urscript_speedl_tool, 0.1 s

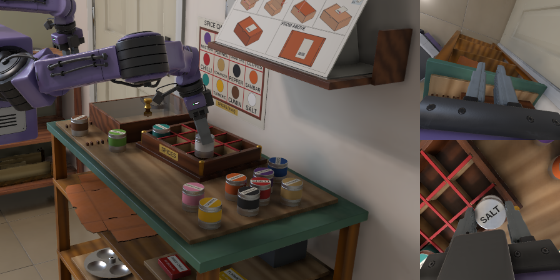R 9 511 1420, 30 95 5, 16 0 -99, 49. L -449 463 1939, 11 98 18, 72 -20 66, 18. Base. Camera 1466, 2 35 94, 100 -5 0

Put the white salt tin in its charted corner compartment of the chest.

speedl(in_tool([-0.018, 0.000, 0.067, 0.00, 0.00, 0.00]), a=5) # right
rq_move(148) # right
speedl(in_tool([0.000, 0.000, 0.000, 0.00, 0.00, 0.00]), a=5) # left
rq_move(206) # left
set_base([0.000, 0.000, 0.00])
